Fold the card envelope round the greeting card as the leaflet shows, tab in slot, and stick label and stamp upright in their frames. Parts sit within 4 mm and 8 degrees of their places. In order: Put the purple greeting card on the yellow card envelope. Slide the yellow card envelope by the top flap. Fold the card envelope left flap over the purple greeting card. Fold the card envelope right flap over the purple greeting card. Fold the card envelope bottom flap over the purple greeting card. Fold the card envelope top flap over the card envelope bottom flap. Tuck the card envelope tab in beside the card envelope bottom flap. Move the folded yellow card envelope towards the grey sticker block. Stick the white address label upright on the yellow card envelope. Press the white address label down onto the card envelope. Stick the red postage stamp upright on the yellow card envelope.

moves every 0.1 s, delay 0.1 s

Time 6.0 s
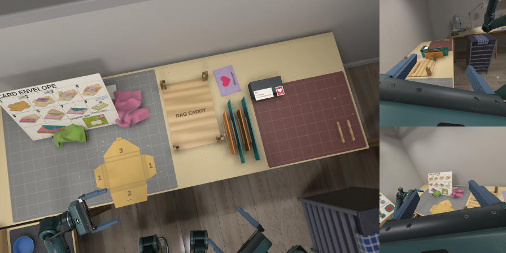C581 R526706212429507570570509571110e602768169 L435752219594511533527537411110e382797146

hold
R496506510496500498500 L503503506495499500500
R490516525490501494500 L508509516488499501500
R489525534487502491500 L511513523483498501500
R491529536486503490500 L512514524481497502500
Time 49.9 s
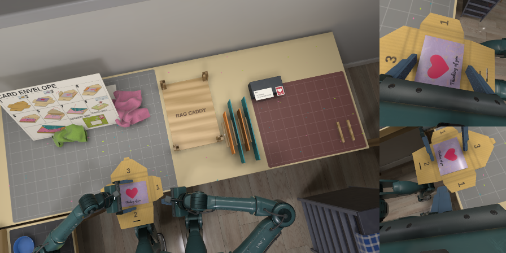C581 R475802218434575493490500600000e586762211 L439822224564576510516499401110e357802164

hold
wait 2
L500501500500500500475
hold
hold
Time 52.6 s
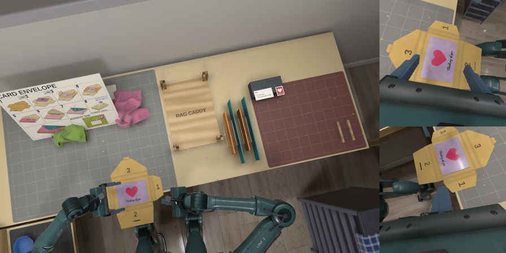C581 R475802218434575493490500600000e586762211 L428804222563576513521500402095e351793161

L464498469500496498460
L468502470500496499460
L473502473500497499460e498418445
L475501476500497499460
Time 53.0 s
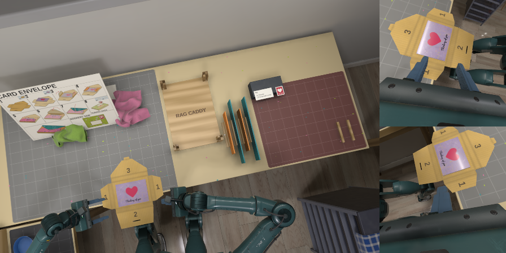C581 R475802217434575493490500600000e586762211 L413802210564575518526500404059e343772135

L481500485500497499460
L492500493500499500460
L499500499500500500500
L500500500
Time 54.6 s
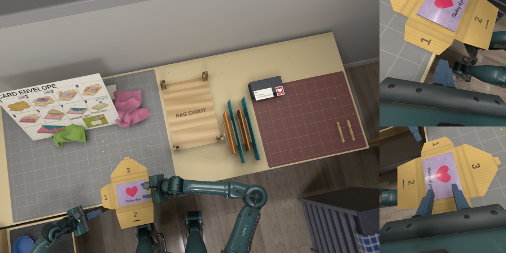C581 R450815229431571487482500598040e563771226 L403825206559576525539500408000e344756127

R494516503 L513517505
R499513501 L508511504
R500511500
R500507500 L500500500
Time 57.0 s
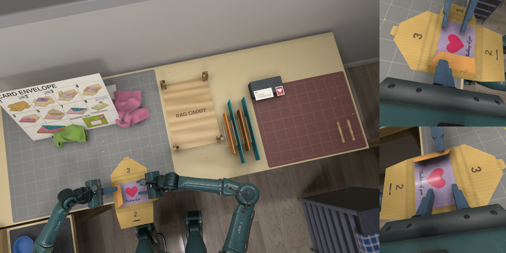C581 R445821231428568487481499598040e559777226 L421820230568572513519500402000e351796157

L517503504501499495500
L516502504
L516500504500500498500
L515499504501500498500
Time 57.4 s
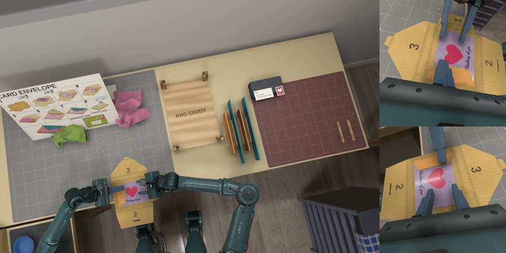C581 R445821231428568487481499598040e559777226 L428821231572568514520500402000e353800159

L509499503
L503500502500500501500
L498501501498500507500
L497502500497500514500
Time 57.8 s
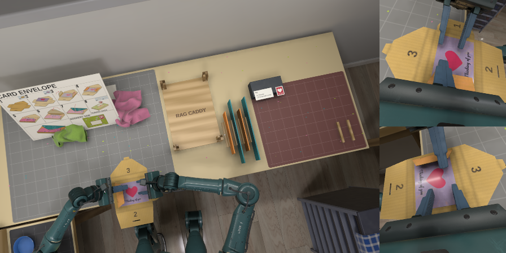C581 R445821231428568487481499598040e559777226 L432820232572568514519500402000e355801162

L496503500496500518500
L495503500496500517500
L493502500498500508500
L492502500500500499500
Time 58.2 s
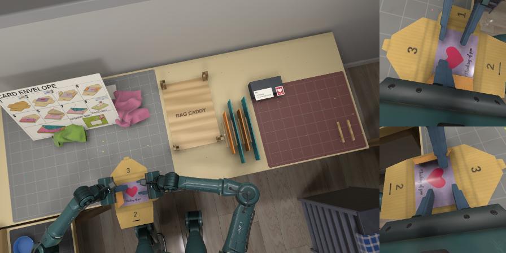C581 R445821231428568487481499598040e559777226 L431820232554583511519500402000e357798169

L492503500501500493500
L492504500501500491500
L494502500502500490500
L496501500502500490500
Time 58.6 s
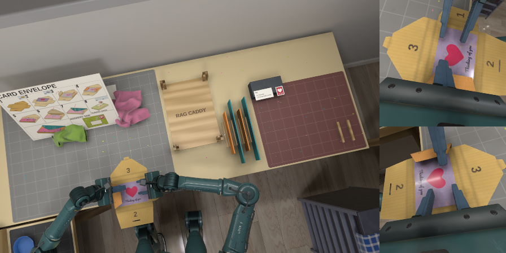C581 R445821231428568486481499598040e559777226 L429821231562577512519500402000e355798166

L496501500502499486500
L495501500503499483500
L495501500503500485500
L496501500502500490500
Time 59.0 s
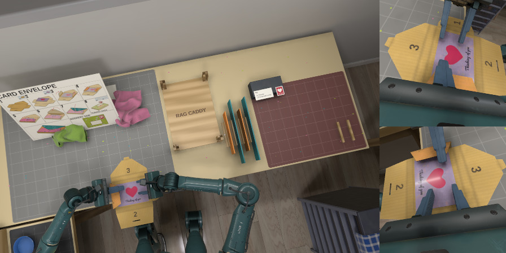C581 R445821231428568487481499598040e559777226 L427821231576563515519500402000e353800158

L498501501501500495500
L499501501
hold
hold
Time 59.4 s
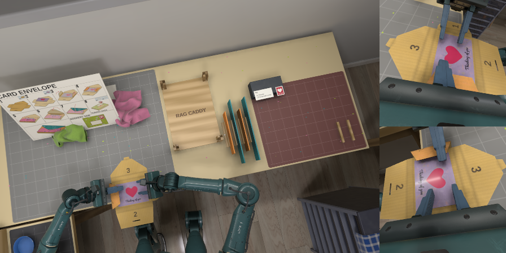C581 R445821231428568487481499598040e559777226 L427821231580557516519501402000e353801155

hold
L501498502498500506500
L503494503497501511500
L506493504497501513500
L508497503498500512500
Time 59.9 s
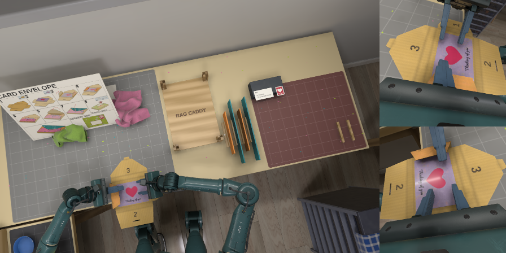C581 R445821231428568487481499598040e559777226 L428819231576564514519500402000e353800158

L508503503499500509500
L507508502499500505500
L504511501499500503500
L501511501
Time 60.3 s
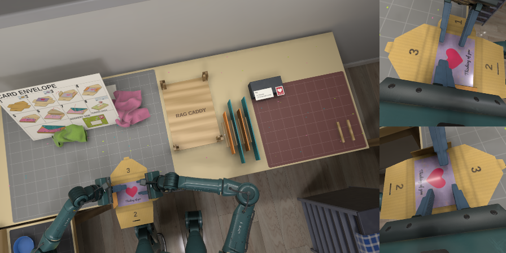C581 R445821231428568487481499598040e559777226 L431820232566574513519500402000e355799164

L500508501
hold
hold
hold
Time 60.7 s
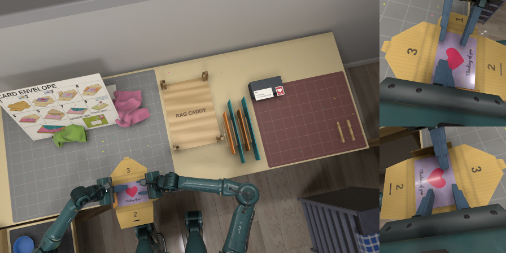C581 R445821231428568487481499598040e559777226 L431822232566574513518501402000e355800164

L499508501
R503514500 L499511501
R504505500500500495500 L499513501
R506494499500500495460 L499515501
R511484498500502496500
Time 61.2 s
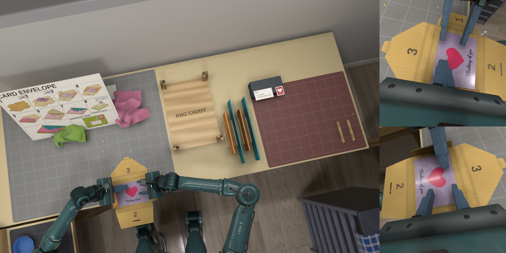C581 R447821231430571486481500598039e559776227 L431822232567573513518501402000e355800164

R519478497501504497500
R529483495501506496500e525478491
R537489493500507496500
R541494491500507496500
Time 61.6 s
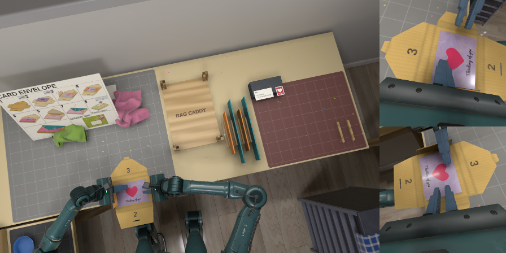C581 R456814228433574492487499599002e569768223 L431822232567573513518501402000e355800164

R542499490500507497500
R541508488499507498500
R538518487499506498500
R524524489500504499500
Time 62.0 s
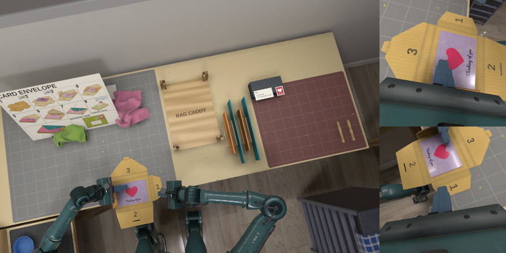C581 R472814224435576498497500600000e582767215 L431822232567573513518501402000e355800164

R508526494500503500500
R495526498e493507505
R487524500e485507512
R484523501
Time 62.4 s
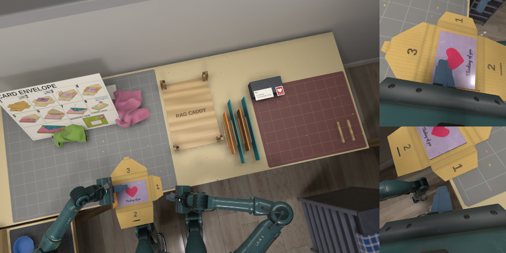C581 R477824220435576501502500600000e586771210 L431822232567573513518501402000e355800164

R485522501
R490514501
hold
hold
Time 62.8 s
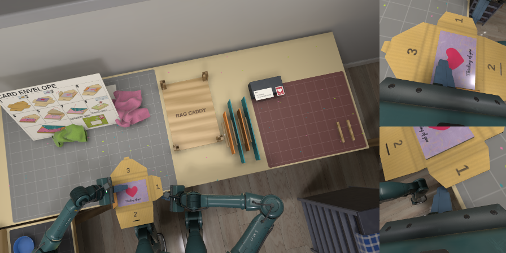C581 R472832220435576501501500600000e581775215 L431822232567573513518501402000e355800164

hold
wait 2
R499501503
hold
hold
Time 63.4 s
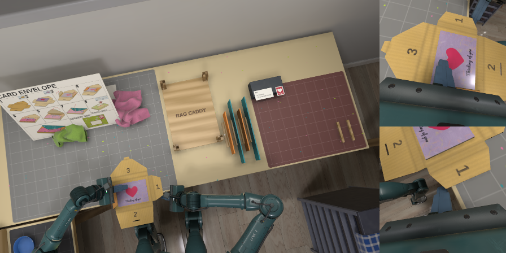C581 R472832220435576501502500600000e580775215 L431822232567573513518501402000e355800164

R500501501
hold
R500499501
R498490501
R497480501
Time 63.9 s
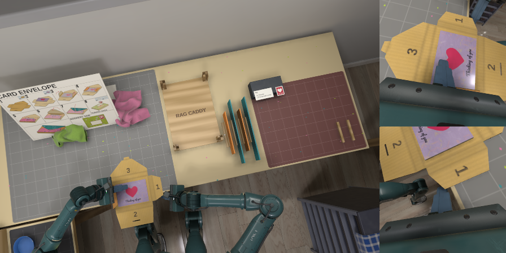C581 R472831221435576501502500600000e580775215 L431822232567573513518501402000e355800164

R494477500
R491480500499499500500
R487486499499497500500
R484491500500495500500
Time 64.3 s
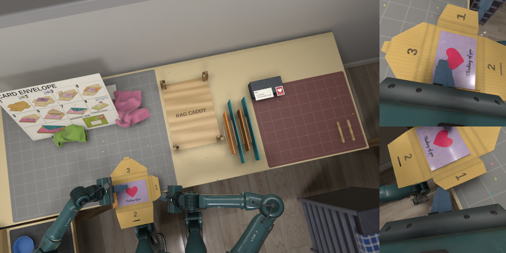C581 R469822220436576500501500600000e579771216 L431822232567573513518501402000e355800164

R485495509500493500500
R488497519500492500500
R490497527500492500500
R490498530500493500500
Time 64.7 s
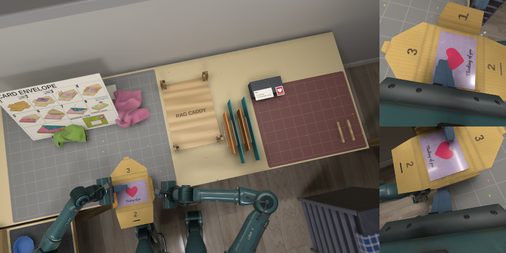C581 R463819226436577493489500599000e572770221 L431822232567573513518501402000e355800164

R489499531499494500500e483500509
R488499529500494500500
R483500517500496501500
R479503504
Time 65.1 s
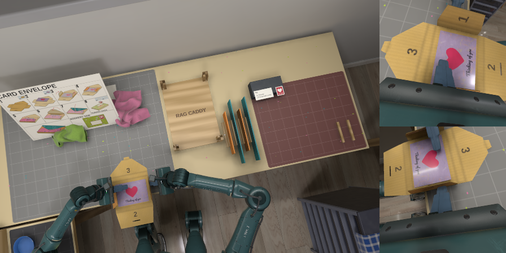C581 R459818237437577488481500598000e567770224 L431822232567573513518501402000e355800164

R477505498499500504500
R478507497499501506500
R480507497499501507500
R481506497499500506500
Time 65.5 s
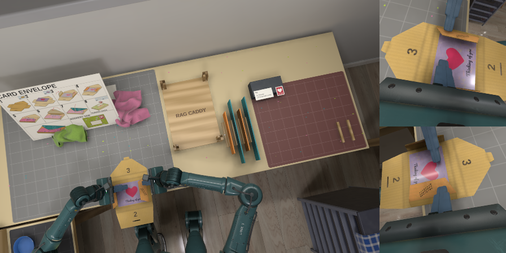C581 R450820236432573487481500598000e560774226 L431822232567573513518501402000e355800164

R482504498499500504500
R482502498499500503500
R483500498499500502500
R485499498499500502500
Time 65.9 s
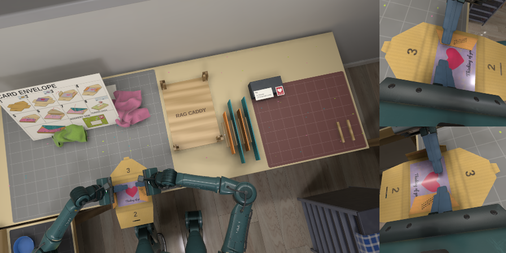C581 R442821234428568486481500598000e556777227 L431822232567573513518501402000e355800164

R490500499
R496501500500500499500
R501502502501500493500
R503503502503500486500
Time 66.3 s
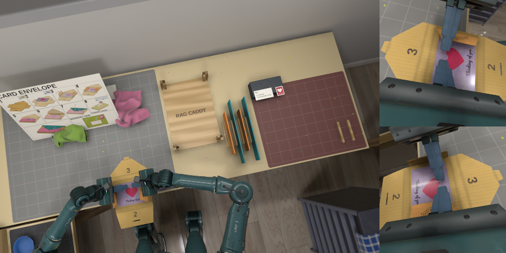C581 R439820233428568486481500598000e552777228 L431822232567573513518501402000e355800164

R504503503504500482500
R505503503503500482500
R506503503501501491500 L499515501498499502500
R507503503499501501500
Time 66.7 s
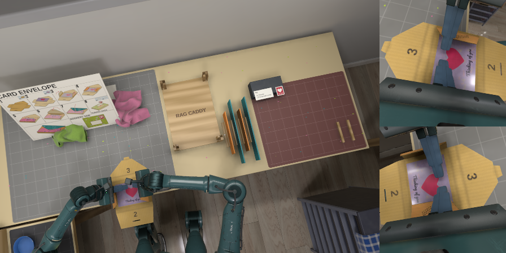C581 R440820234446584489480500598000e545768231 L431822232567573513518501402000e355800164

R507503503498500507500
R506505503498500509500
R503502502498500510500
R502501502498500511500
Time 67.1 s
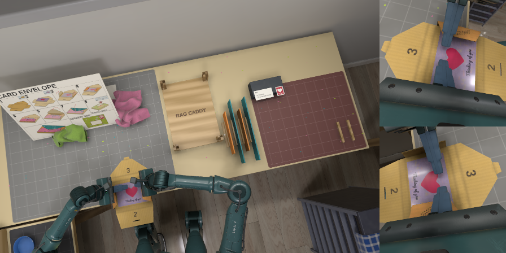C581 R442821234438578488481500598000e549771230 L431822232567573513518501402000e355800164

R503501502497500514500e519517493
R504502502496500516500
R504502502497500514500
R503502502498500510500
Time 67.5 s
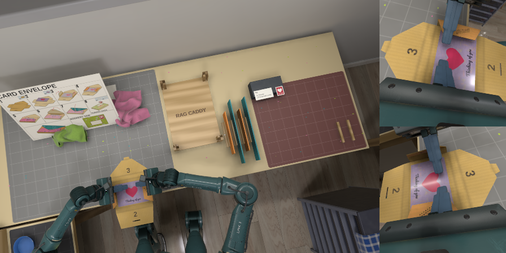C581 R444821234424563485481500598000e557778227 L431822232567573513519501402000e355800164

R501501502499500506500
hold
hold
hold
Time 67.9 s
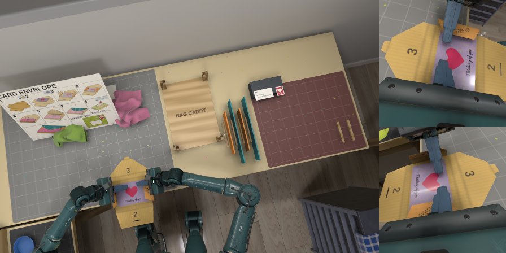C581 R444821235420557485481499598000e561783224 L431822232567573513519501402000e355800164

R501501502
R502501502
hold
R500500502499499499500
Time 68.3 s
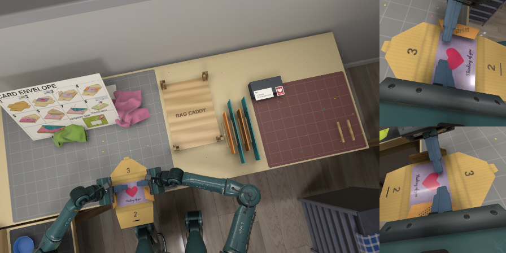C581 R445821235419557485481499598000e561783224 L431822232567573513519501402000e355800164

R499496501500500495500
R498491499502500491500
R498485495502500490500
R501480492501500492500
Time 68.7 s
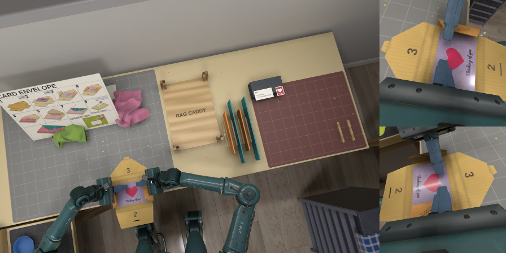C581 R444817234426565486481500598000e558776227 L431822232567573513519501402000e355800164

R506474489501502493500 L500516501
R512473484501503494500
R519482477500505497500
R525493471500506499500
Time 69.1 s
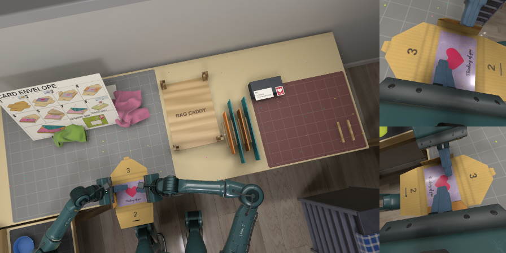C581 R448807228431571489484499599000e560767227 L431822232567573513519501402000e355800164

R529501467500506501500
R530504465499506501500
R530506464499506501500
R527505467499506501500
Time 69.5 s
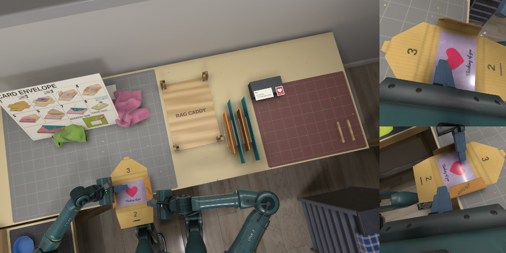C581 R461807213429570496494499600000e573764221 L431822232567573513519501402000e355800164

R517504480499504501500e516500488
Re505497496
hold
hold
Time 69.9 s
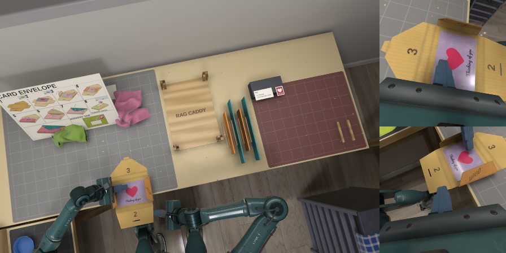C581 R466808205428569499498500600000e580764216 L431822232567573513519501402000e355799164

hold
hold
R503516496500495500500
R506531491500490500500
R505537490500489500500
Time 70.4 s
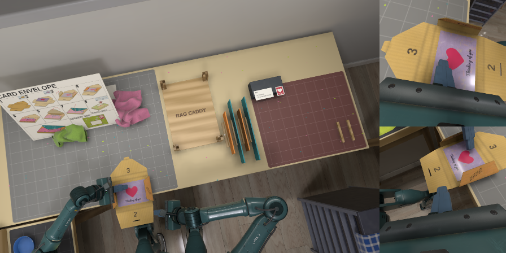C581 R467811204428569497495500600000e581765215 L431822232567573513519501402000e355799164

R500534490500491500500
R490531492499494500500
R482527495e478518513
R478524496e474520513
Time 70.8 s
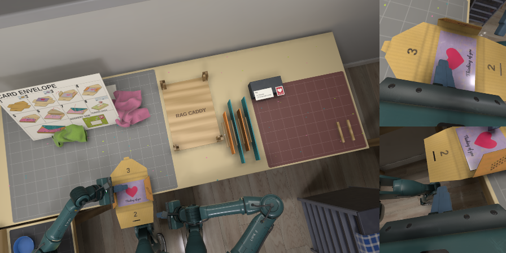C581 R467825200429569488482500598000e579774216 L431822232567573513519501402000e355799164

R479520496e476520510
R483503499e482506509
R488484503500501500500
R491475508
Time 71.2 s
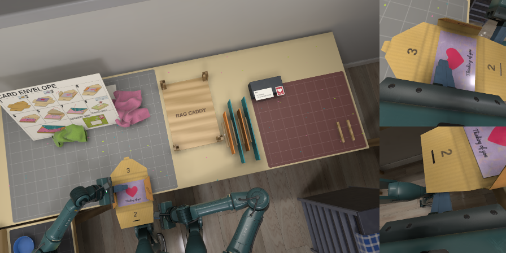C581 R458831199429569487482500598000e569779222 L431822232567573513519501402000e355799164

R491474512500502500500
R492475515500503500500
R493475517500503500500
R495476518500503500500
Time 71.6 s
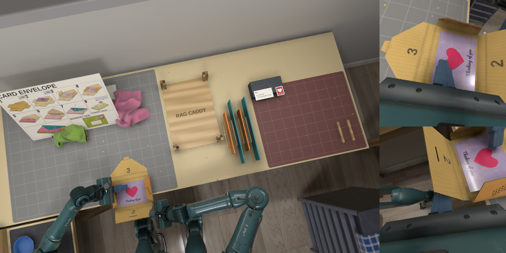C581 R455821202429569489485500599000e567774223 L431822232567573513519501402000e355799164

R494476518500503500500
R490480517e493484504 Le502503500
R483484515e485486508
R474491512500499500500
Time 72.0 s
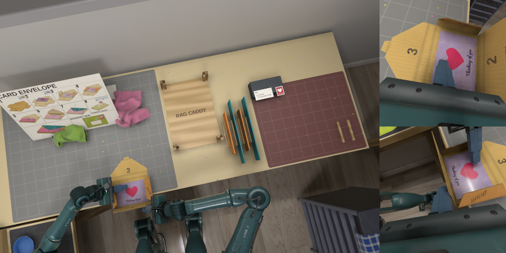C581 R451810210429570492489500599000e563766225 L431822232567573513519501402000e355799164

R468497510500497500500
R471502511500497500500
R480506513499497500500
R489509513499497501500
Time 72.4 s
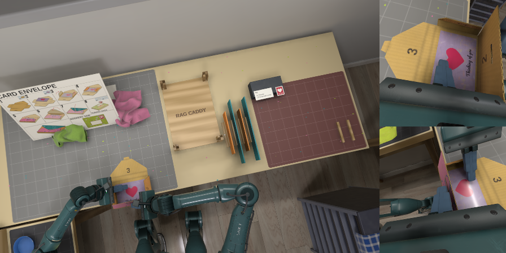C581 R441809213429570490486500599000e554766229 L431822232567573513519501402000e355799164

R492512514501497501500 L500516501
R498517512501498499500
R503520513
R513522515499501497500
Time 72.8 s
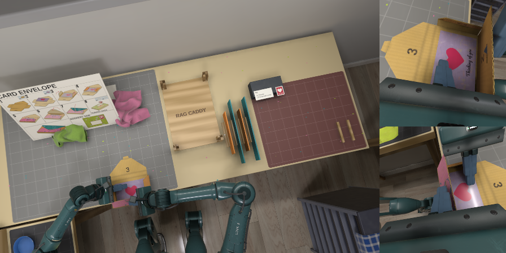C581 R439810215429569485480500598000e552768229 L431822233567573513519501402000e355799164

R524523518497501496500
R533523518495502495500
R530516513496502496530e525503491
R518506507498501498500
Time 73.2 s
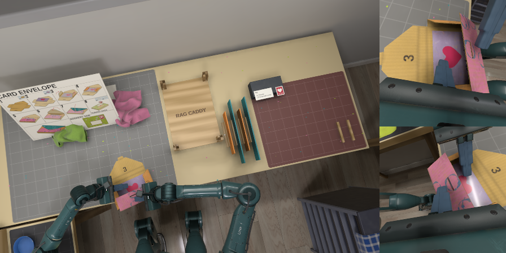C581 R446815220430569482480505598000e559772227 L432822233567573514519501402000e356800164

R507503503
hold
hold
hold
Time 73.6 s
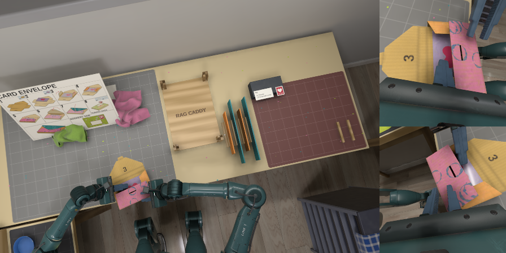C581 R451816221431570481480507598024e563772225 L432822233567572515519502402000e355799164

R500502501
R500504501499500499500
R500507501498500499500
R500508501497500499500
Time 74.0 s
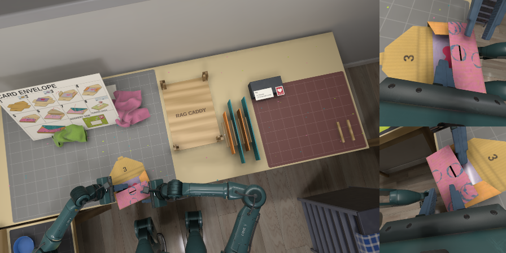C581 R451816221431570481480507598030e563772225 L432822233567572515519502402000e355799164

R500508501497500499500
hold
hold
hold
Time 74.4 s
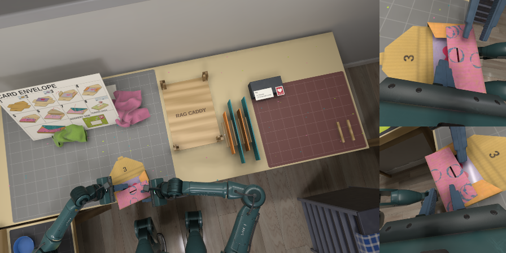C581 R451818222431570479481509598030e563773225 L432822233567572515519502402000e355799164

hold
hold
hold
L498507498497495502500
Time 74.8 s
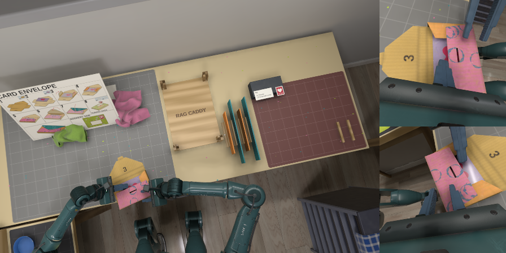C581 R451818222431570480481509598030e563773225 L432822233567572515519502402000e355799164

L497497500497489502500
R500505499 L497487502498487501500
L497479507500487500540
L494479517499490502540
